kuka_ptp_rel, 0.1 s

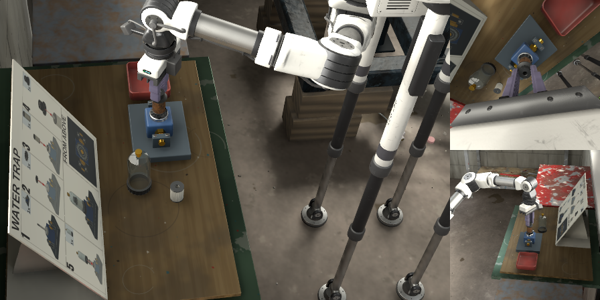R joints -73 114 82 90 66 97 9, 716 210 158, 0 0 -100, -48 -88 0, 24. Torso joints 593. Base. Camera 768 1371 1338, -12 -64 -76, -99 9 7

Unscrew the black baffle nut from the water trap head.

PTP_REL {A1 0.11, A2 -0.37, A3 -0.36, A4 -0.09, A5 0.39, A6 0.39, A7 -12.07}
GRIP(12.9)
